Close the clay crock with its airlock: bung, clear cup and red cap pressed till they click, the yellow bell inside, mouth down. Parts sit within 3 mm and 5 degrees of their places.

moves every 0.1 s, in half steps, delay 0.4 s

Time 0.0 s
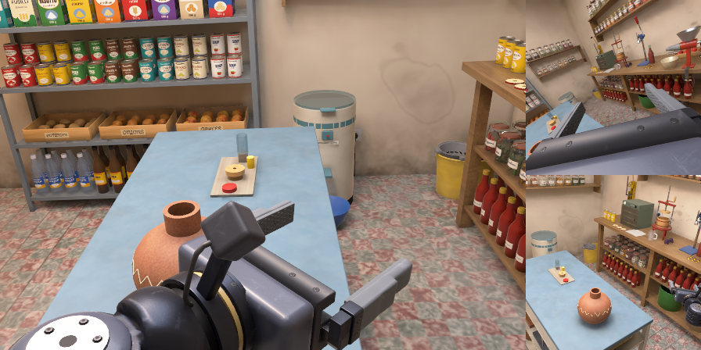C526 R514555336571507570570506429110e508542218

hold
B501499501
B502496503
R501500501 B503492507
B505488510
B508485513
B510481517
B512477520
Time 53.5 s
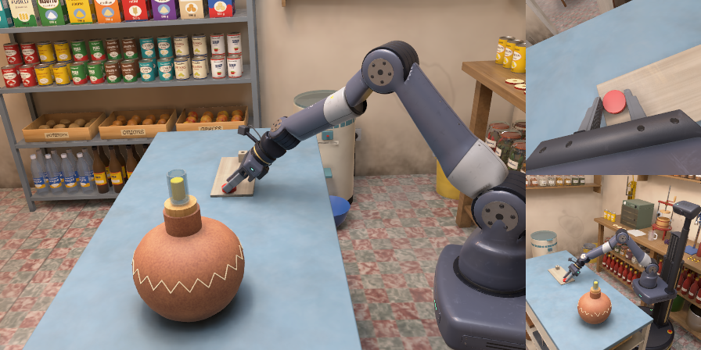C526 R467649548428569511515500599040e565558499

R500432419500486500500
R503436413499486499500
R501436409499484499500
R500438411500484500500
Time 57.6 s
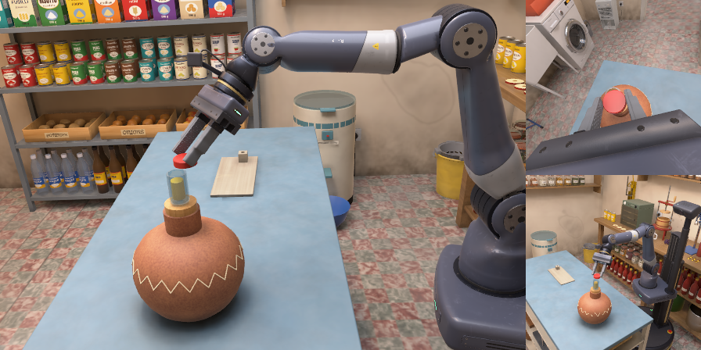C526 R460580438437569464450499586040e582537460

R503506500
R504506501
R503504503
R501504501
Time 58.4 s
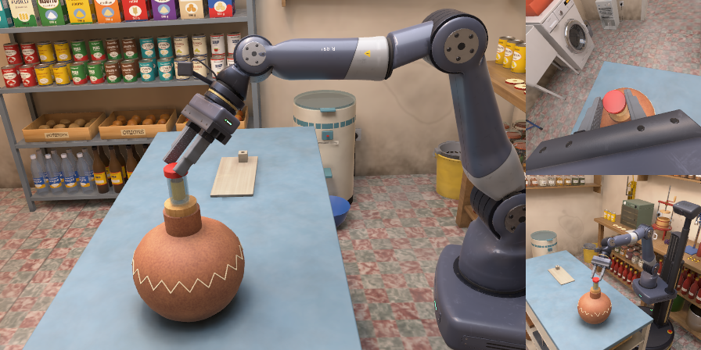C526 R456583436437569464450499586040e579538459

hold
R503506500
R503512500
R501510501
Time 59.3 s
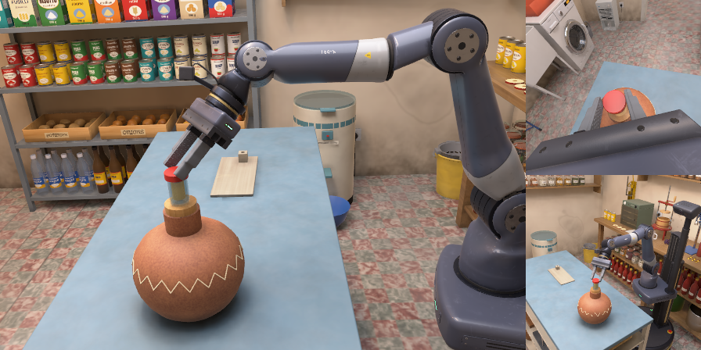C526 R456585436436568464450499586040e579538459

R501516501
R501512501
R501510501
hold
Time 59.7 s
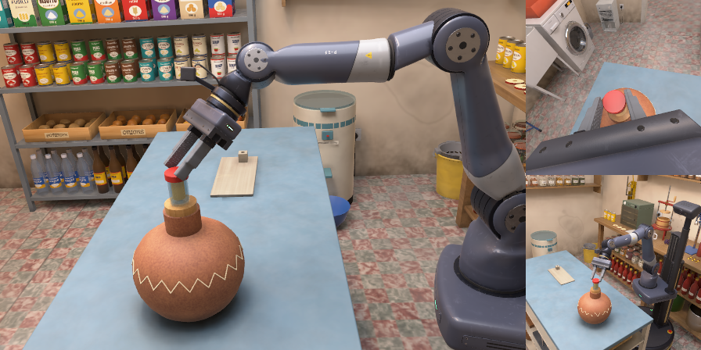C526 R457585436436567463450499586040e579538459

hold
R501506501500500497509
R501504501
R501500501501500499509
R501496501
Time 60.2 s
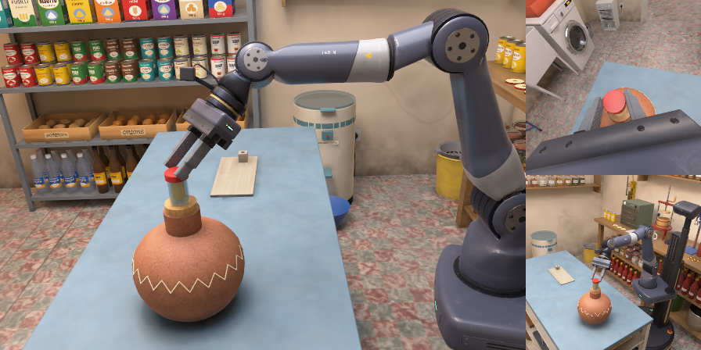C526 R456585436436568463450499586040e579538459

R501494501
R501490501
R501488501
R503488503500500500509
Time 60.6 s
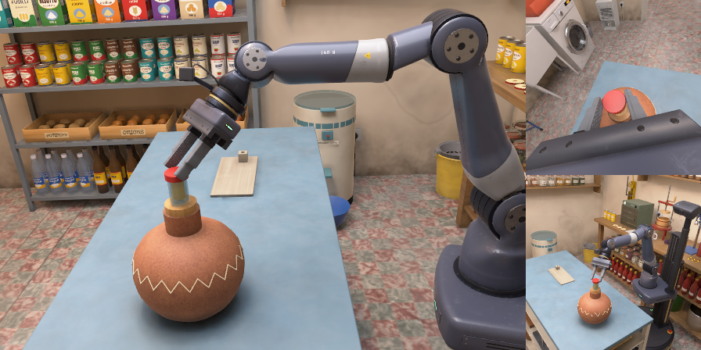C526 R457585436437568463450500586041e579538459

hold
hold
R501498501499500501497
R501498501499500501496
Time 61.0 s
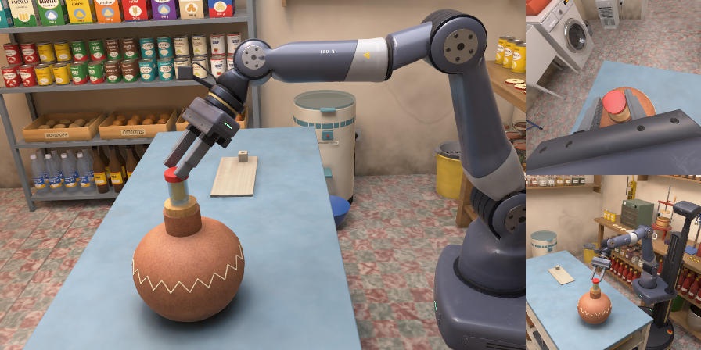C526 R456585436437569464450500586042e579538459

R501498501500500500509
hold
hold
R501498501500500500540
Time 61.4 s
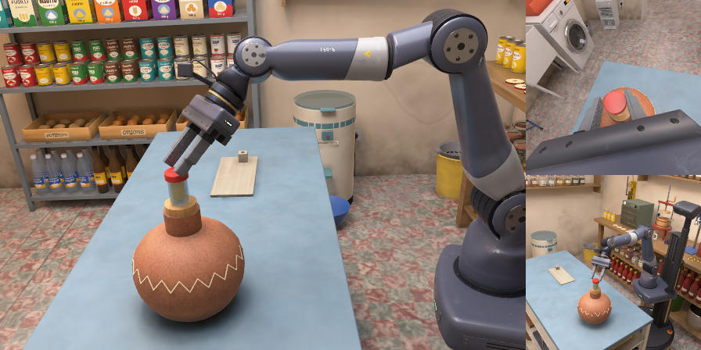C526 R456584436437569463450500586041e579538459

hold
hold
hold
hold
hold
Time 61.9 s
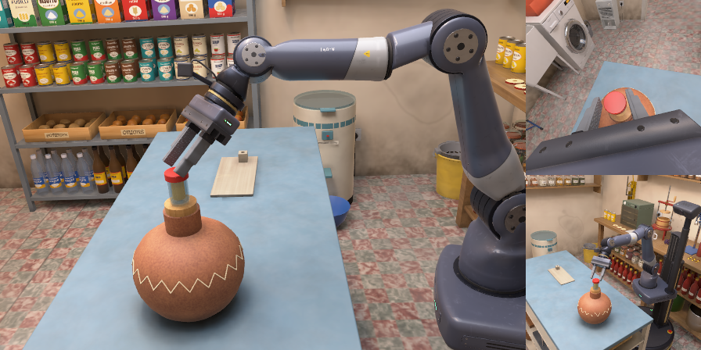C526 R456583436437569463450500586045e579538459

R504492501
R504484501
R507470504
R516454509
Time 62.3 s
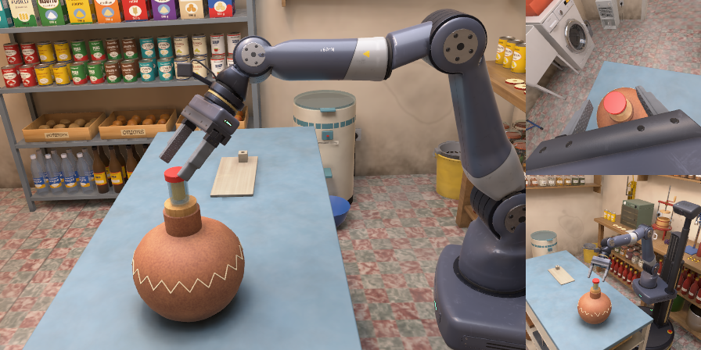C526 R456584436437569464450500586080e578538459

R535450521
R558458534
R569468541500498500500
R567474539
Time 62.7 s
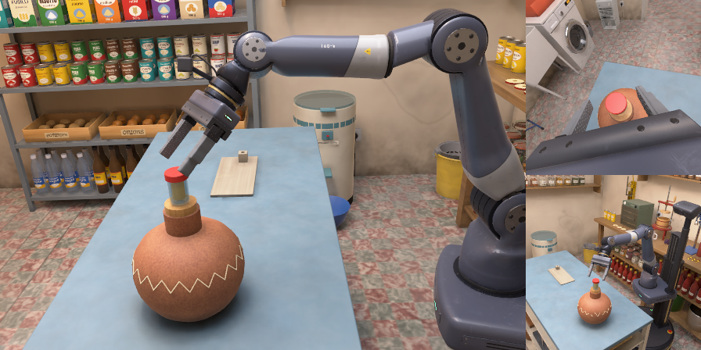C526 R457580436437569463450500586080e579538459

R554482530500500500500
R536490519500502500500
R520496513
hold
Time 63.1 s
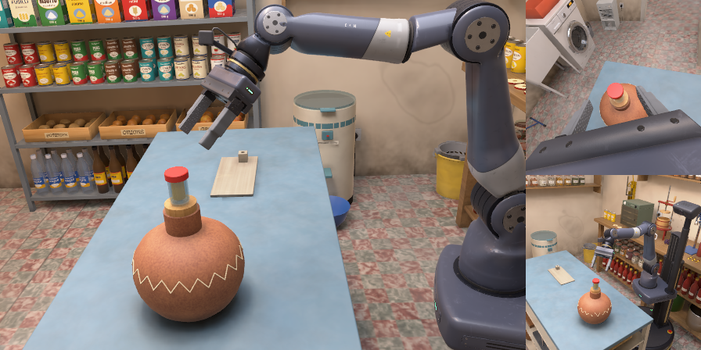C526 R468571442437569463449500586080e590534461

hold
hold
hold
hold
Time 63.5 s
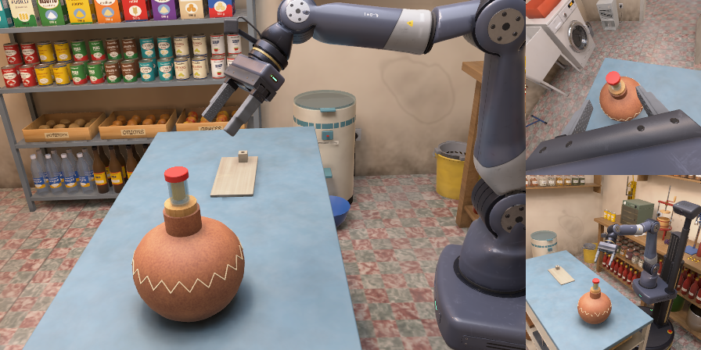C526 R476569447437568463450500586080e598532461

hold
hold
hold
hold
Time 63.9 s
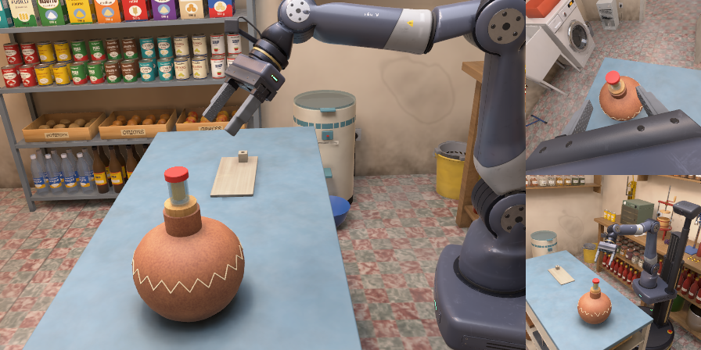C526 R476569447437569463450500586080e598532461

hold
hold
hold
hold
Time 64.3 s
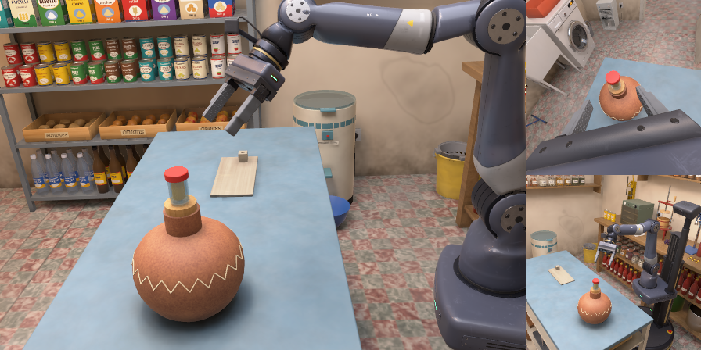C526 R476569447437569463450500586080e598532461

done
